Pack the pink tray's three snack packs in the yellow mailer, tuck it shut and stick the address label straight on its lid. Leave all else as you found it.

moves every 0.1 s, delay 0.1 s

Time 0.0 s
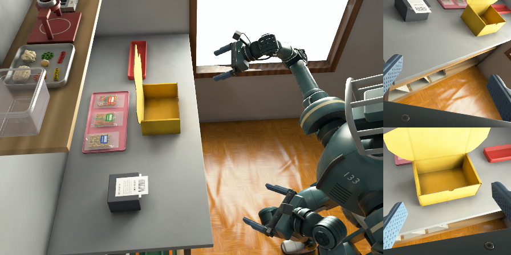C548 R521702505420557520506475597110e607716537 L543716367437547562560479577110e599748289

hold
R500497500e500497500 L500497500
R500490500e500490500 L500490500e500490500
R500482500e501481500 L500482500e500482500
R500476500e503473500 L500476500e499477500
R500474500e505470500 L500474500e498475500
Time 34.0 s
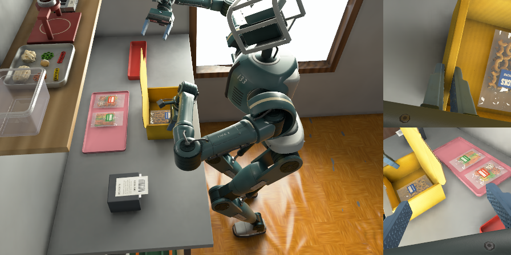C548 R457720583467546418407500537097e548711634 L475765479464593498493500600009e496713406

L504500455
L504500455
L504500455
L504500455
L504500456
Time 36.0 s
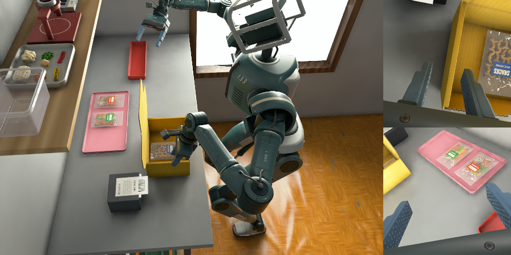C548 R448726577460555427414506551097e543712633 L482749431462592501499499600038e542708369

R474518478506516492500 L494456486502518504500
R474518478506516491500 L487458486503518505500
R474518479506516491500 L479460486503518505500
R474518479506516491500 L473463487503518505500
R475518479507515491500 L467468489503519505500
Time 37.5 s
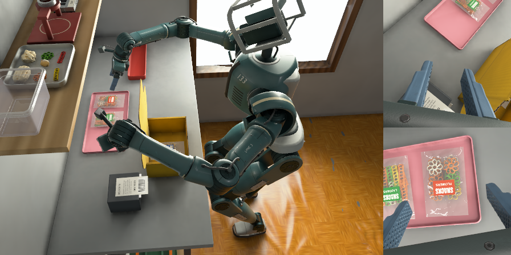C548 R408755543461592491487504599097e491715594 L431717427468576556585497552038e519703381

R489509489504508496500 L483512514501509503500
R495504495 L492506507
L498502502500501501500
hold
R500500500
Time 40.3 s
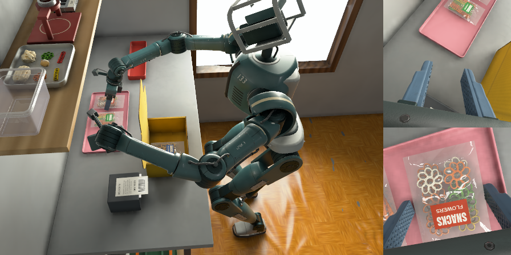C548 R401779538465594499497500600091e485723577 L425722431471574560590500543038e511705388

hold
R500500500500500500497
hold
R500499500500500500497
R500494500
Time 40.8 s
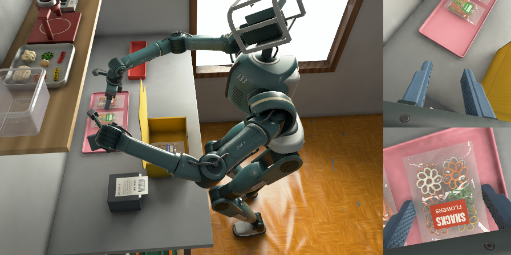C548 R401779538465594499497500600085e485723577 L425722431471574560590500543038e511705388

R500487500500500500497
R500478500500500500497 L500500500
R500473501500500500497
R500481501
R500493500500500500497
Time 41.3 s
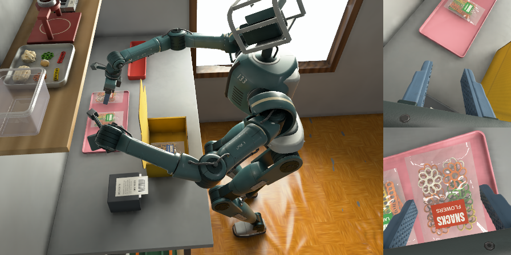C548 R401770538465594499497500600081e484719578 L425722431471574560590500543038e511705388

hold
R500500500500500500497
R501499501
R507496504500500500497
R516491506500500500497
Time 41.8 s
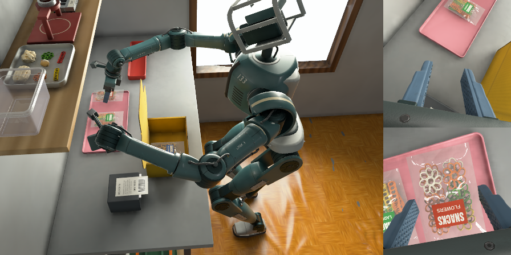C548 R402769538465594499497500600078e484719578 L425722431471574560590500543038e511705388

R530486506500500500497
R541483504500499500497 L500500500
R548482501500499499497e515492534
R551483497500499499497e515490530
R552485493500500499497
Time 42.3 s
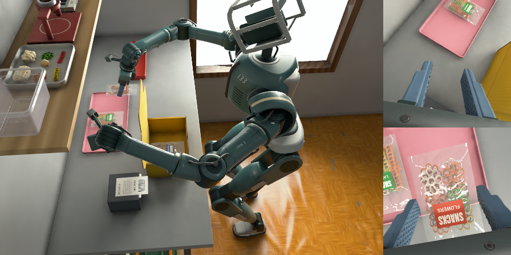C548 R421761540465594499496500600074e490716594 L425722431471574561590500543038e511705388

R553487491500500499497
R552487488500499499497
R552488485500499499497
R551489483500500499497
R550489480500500499497
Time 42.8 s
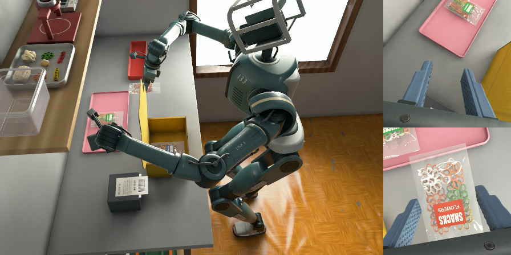C548 R449753533465594499495500600071e496713603 L425722431471574560590500543038e510705388

R549490477500499499500
R548491474500499499497
R546492471e485492477
R544493467500499499497e483486469
R540494463e482477461 Le501499500
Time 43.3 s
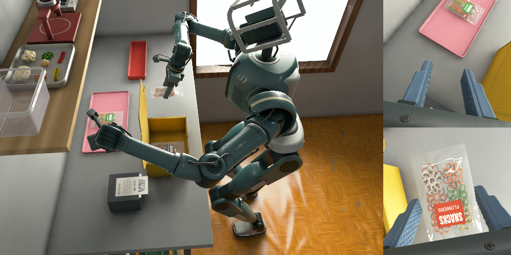C548 R473748520465594498495500600069e492710597 L425721431471574560590500543038e511705388

R535496459500499499497e483478453
R527497453e485476447
R519501450500500499497e489479443
R508502450e493486446
R500504453499499500497e496498454
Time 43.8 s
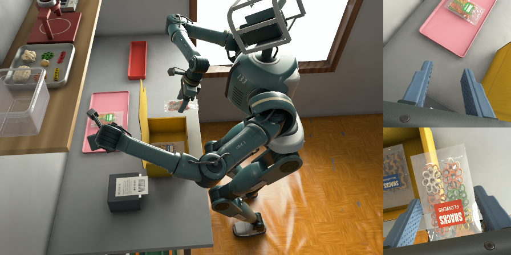C548 R488747496466594499494499600068e483698571 L425722431471574560590500543038e511705388

R493505457
R488506460500499500497
R483507462
R480508463499499500497
R477508465
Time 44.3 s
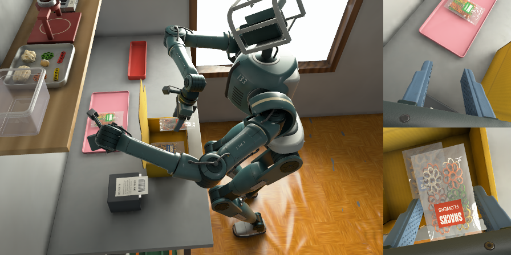C548 R482750474466594499493499600067e482699549 L425722431471574560590500543038e511705388

R476510469
R481521480500499500497
R489533492
R493540499
R495539500499500501500
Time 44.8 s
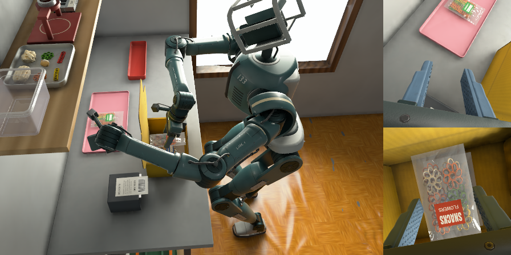C548 R473764463466594498492499600066e483707539 L425722431471574560590500543038e511705388

R497532500499500501497
R499524500499500500529
R500513500
hold
hold
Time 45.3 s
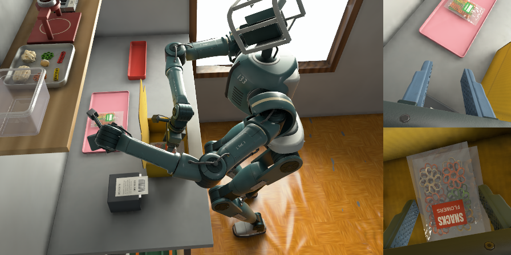C548 R472775463466594497492500600088e483713539 L425722431471574560590500543038e511705388

hold
hold
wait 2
R500490500
R501477500
R503462500
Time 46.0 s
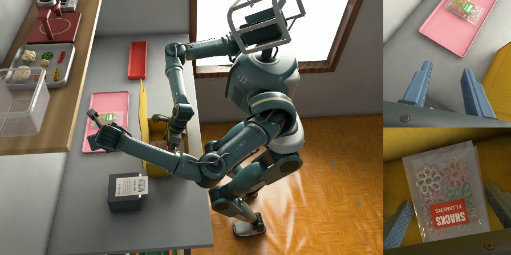C548 R472773463466594497492500600095e483712539 L425722431471574560590500543038e511705388

R504455504501500500503
R501462520
R497475538
R494485550
R493489555
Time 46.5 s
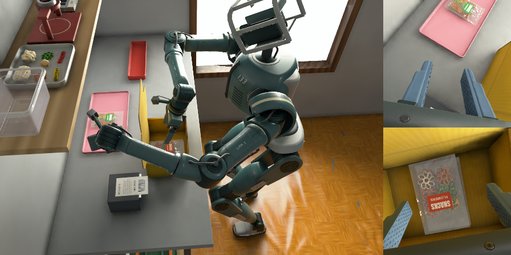C548 R473755471466594498492500600098e482702547 L425722431471574561590500543038e511705388

R493492556
R492493556
R490494556
R487495556
R485497556500501500500e520500555
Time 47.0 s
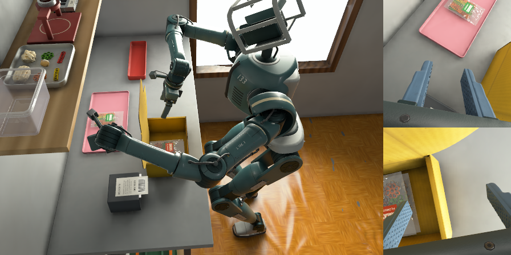C548 R469750501466594497492500600098e484701577 L425722431471574561590500543038e511705388

R483499555
R478500552
R473503549
R464506541
R457510532
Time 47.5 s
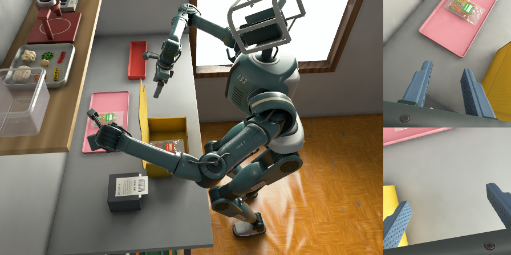C548 R459749529466594497493500600098e497703603 L425722431471574561590500543038e511705388

R451512514
R448512498e485502480
R448511482
R451509473
R454507465
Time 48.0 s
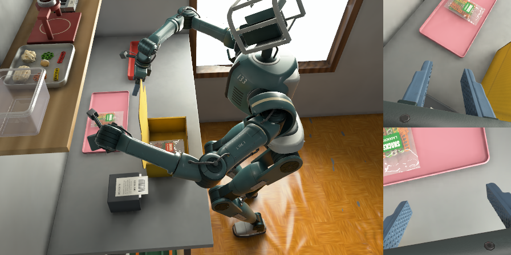C548 R431756533466594497493500600098e491707594 L425722431471574560590500543038e511705388

R457505461
R460503459
R464502460
R472501466
R480500475
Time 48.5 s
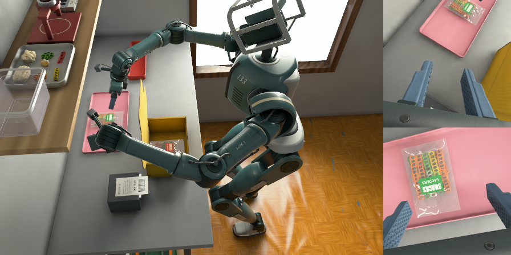C548 R411758517467594498493500600098e482708571 L425722431471574560590500543038e511705388

R489499486
R497500493
R500500498
hold
hold
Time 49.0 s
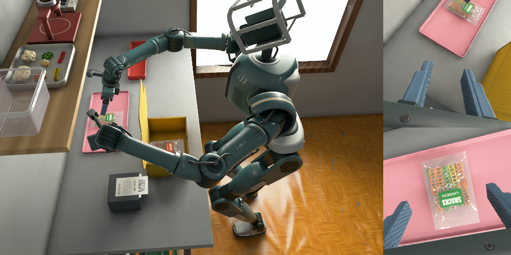C548 R405758510466594497493500600098e481708560 L425722431471574560590500543038e511705388

hold
hold
R501499499
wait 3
R499507500
R498515499
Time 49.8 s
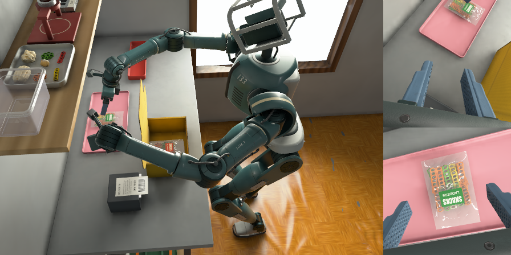C548 R405758510466594497493500600098e481709560 L425722431471574560590500543038e511705388

R497525498
R497531498
R498533499
R498531499
R499525500
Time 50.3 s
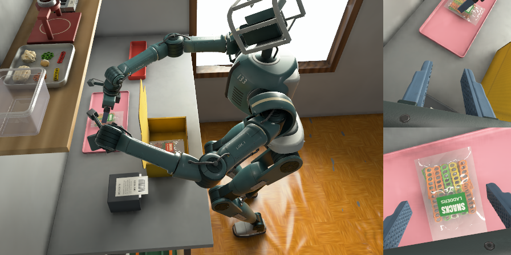C548 R404772509466594497493500600098e481716558 L425722431471574560590500543038e511705388

R500519500
R500509500
hold
R500500500
R500500500500500500497
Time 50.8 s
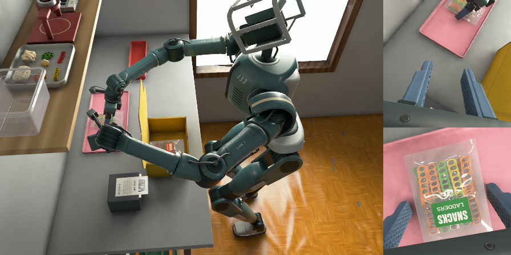C548 R404779509466594497493500600098e481719557 L425722431471574560590500543038e511705388

hold
R500500500500500500497
hold
R500500500500500500497
hold
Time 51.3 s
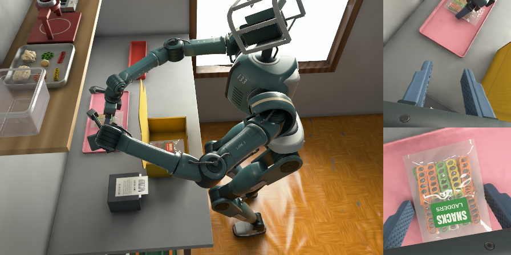C548 R404779509466594497493500600089e481719557 L425722431471574560590500543038e511705388

R500500500500500500497
hold
R500500500500500500497
hold
R500500500500500500497
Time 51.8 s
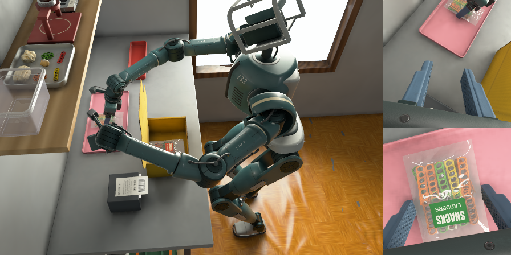C548 R404779509466594497493500600085e481719557 L425722431471574560590500543038e511705388

hold
R500500500500500500497
hold
R500499500500500500497
R500495500500500500497
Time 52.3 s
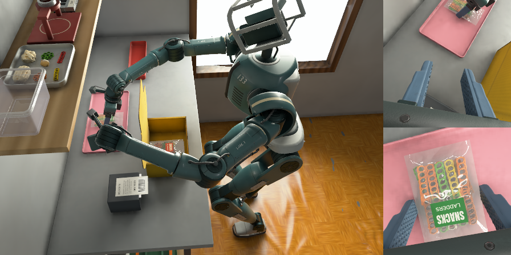C548 R404779509466594497493500600081e481719557 L425722431471574560590500543038e511705388

R500488500500500500497
R500478500500500500497
R500472500500500500497
R500480500500500500497
R500493500500500500497
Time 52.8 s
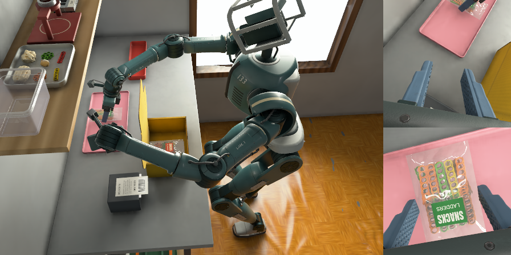C548 R404769509465594497493500600077e481715558 L425722431471574560590500543038e511705388

R500500500500500500497
R500500500500500500497
R501499501500500500497
R506494507500500500497
R512488514500500500497
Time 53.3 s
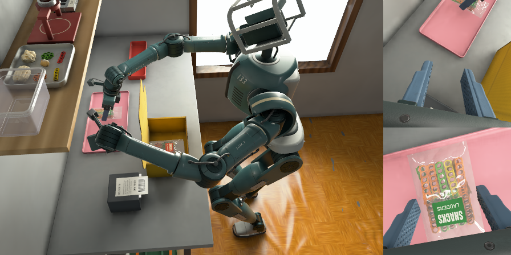C548 R405768510466594497493500600073e481713560 L425722431471574560590500543038e511705388

R520479522500500500497
R527472528500500499497
R532468532500500499497
R534468532500500500497
R536468531500500500497
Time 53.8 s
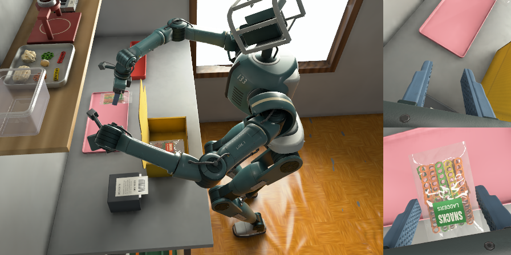C548 R419754524465594498493500600071e486706584 L425722431471574561590500543038e511705388

R538468529
R540468526500500499497
R542469523
R546471519500500499497e521485528
R548472513
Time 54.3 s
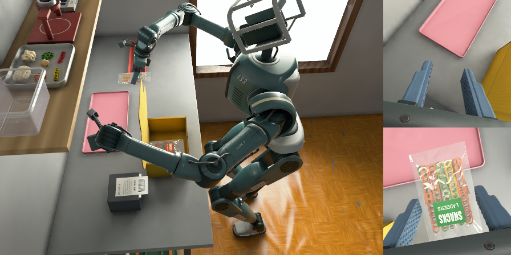C548 R439739537465594497493500600070e495701600 L425722431471574561590500543038e511705388

R550476504500500499497
R552481494
R550488482500500499497
R547496471
R540503461501500499497
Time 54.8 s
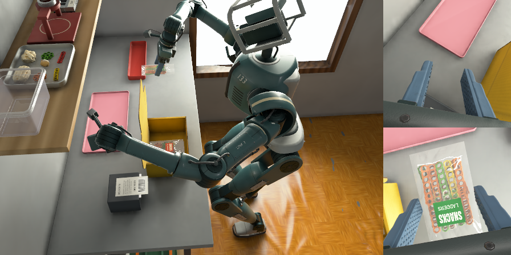C548 R467729532465594497493500600068e500694605 L425722431471574560590500543038e511705388

R533509454e478485462
R526513450
R521516449499500499497
R516518447
R511520447
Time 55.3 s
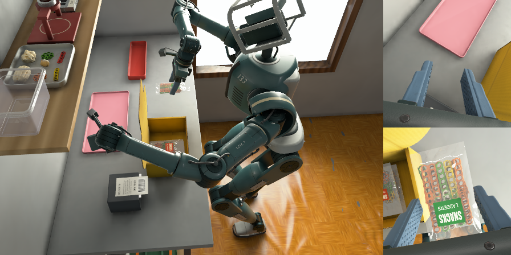C548 R480735509466594498493500600067e490689587 L425722431471574560590500543038e511705388

R506520447500499500500
R502521447500499500497
R498520450
R494519453
R490517457
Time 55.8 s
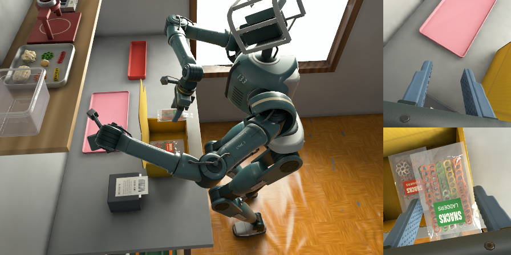C548 R481746481466594498493499600067e483692558 L425722431471574560590500543038e511705388

R487517461
R485519467499500500497
R483522474
R486531486
R490537495
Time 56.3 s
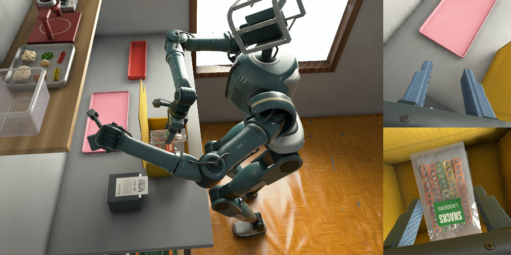C548 R474759463466594498493500600066e484700539 L425722431471574560590500543038e511705388

R494534500
R498525501500499501528
R500514501
R500505500
hold
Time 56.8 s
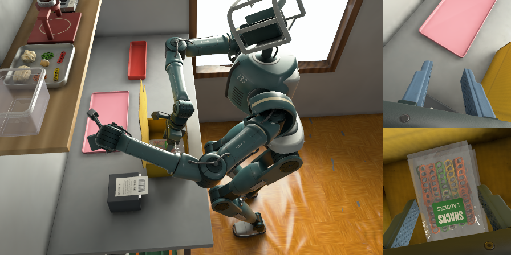C548 R472770463465594497492500600081e483706538 L425722431471574560590500543038e511705388

hold
hold
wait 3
R501489500
R502478501500500500497
R502466505499499500500
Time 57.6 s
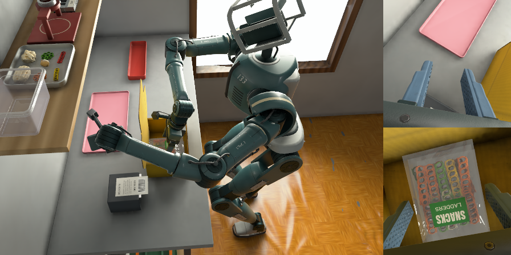C548 R472769463465594498492500600094e483705538 L425722431471574560590500543038e511705388

R501462512499497501497
R498469528498491502500
R495481544498487503497
R491486552497484504500e499493569
R490487552497484505497e505495571
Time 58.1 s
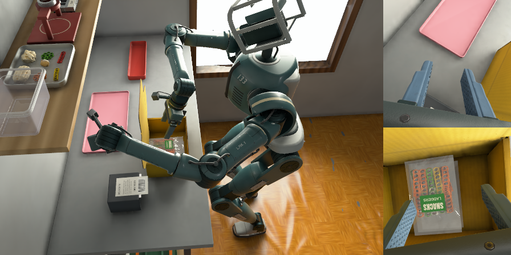C548 R472753474463593491481502598085e482697554 L425722431471574561590500543038e511705388

R489487551497484505500e512499572
R486486551497484504497e519503571
R482485550497484504500e525506568
R480484548497484504497e530507563
R476484545497484504500
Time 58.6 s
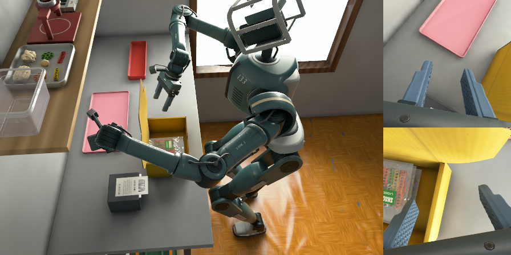C548 R466745502461588473452505588079e490697592 L425722431471574560590500543038e511705388

R470483542497484505497
R464482537497484505500
R460481532497484505497
R456481527497483505500
R453481524497483505497
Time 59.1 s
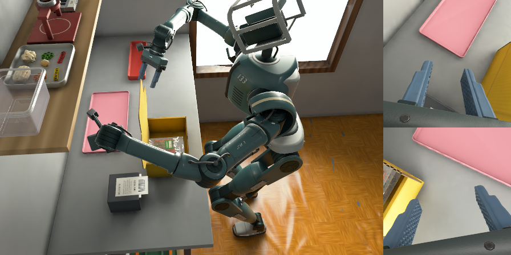C548 R447735525465582455426505567070e505703612 L425722431471574560590500543038e511705388

R453481522497484505500
R454481522497484505497
R458482525497484505500
R463483528497485505497
R472487526498488504500
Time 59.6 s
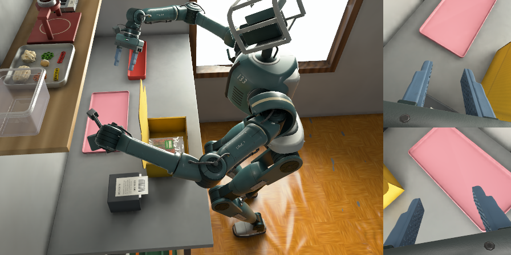C548 R425726536474577442410503544064e500705608 L425722431471574560590500543038e511705388

R481491520499492503497
R491495510499496502500
R497498504500499501497
hold
R500500500500501500497
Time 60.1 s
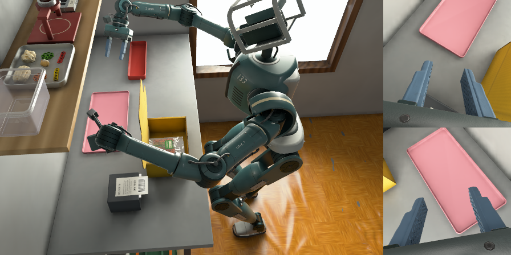C548 R417721545479574436405500532055e496704603 L425722431471574560590500543038e511705388

hold
R500501500500500500497
hold
R500500500500500500497
hold
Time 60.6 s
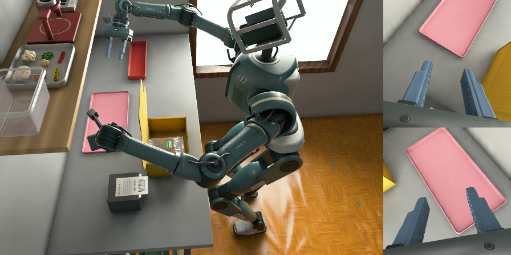C548 R417722545478574436405500532049e496704603 L425722431471574560590500543038e511705388

R500500500500500500497
hold
R500500500500500500497
B494504501
B486512501
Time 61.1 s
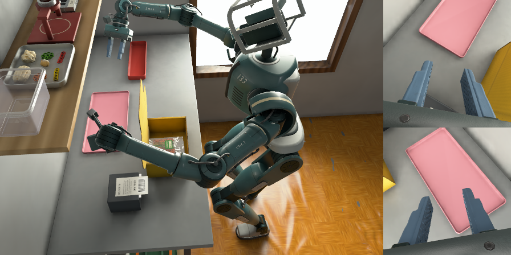C548 R417722545478574436405500532040e496704603 L425722431471574560590500543038e511705388

B477520502
B470526503
B465530504
R501500499500500500497 B462533504
R501499499 B461533504
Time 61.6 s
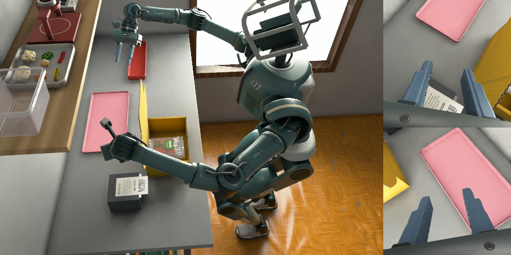C548 R430722534479574436405500531040e509704592 L439722420471574560590500543038e525705377

R500500500 B463531503
B467528503
B473523503
B481517502
B489509501
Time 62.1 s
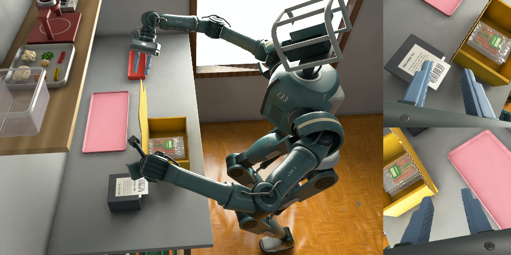C548 R449721517480574436405500530037e527704577 L460722404470574560589500545038e546705362

hold
hold
hold
hold
hold
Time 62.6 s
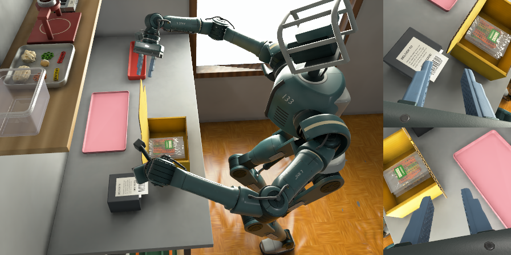C548 R452722515480574436405500530037e530704575 L462722402470574560589500545038e549705360

hold
hold
L496503509499504500500
R500501499500499500500 L491507518498508499500
R502507496502493500500 L489509523498511499500
R505514491504487499500 L490510522498511499500
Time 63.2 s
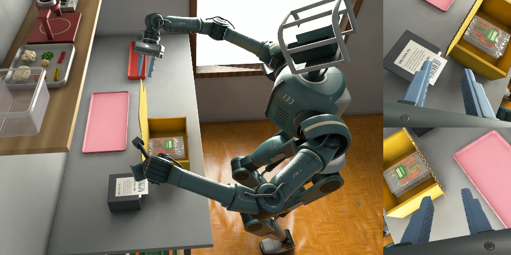C548 R452722514480574436404500529037e530704574 L461723405474575560592500540038e546705363

R504520485505485499500 L493515521497513499500
R502523481505484499500 L495521521496514499500
R500520484503486500500 L497520517497513499500
R500514488501490500500 L499515511499510500500
R500507494500495500500 L500507506500506500500
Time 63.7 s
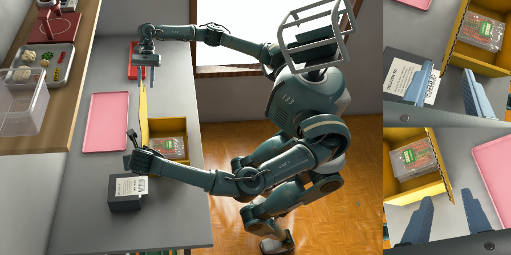C548 R453731507498579438400500504037e524706564 L457731416490579561599500517038e536705377

hold
hold
R500500500500500500463 L500500500500500500462
hold
L500500500
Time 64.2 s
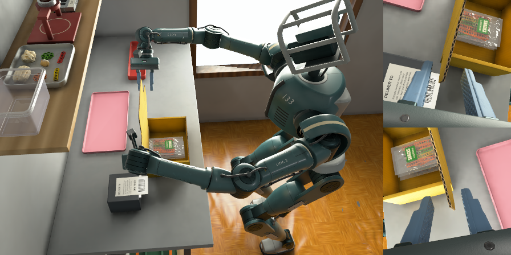C548 R453733506501579438400500499033e522707562 L457733418493579561599500512036e534706379

hold
hold
hold
R501500500500501500500 L500500500500499500500
R503500500500505500500 L503500500500494500500
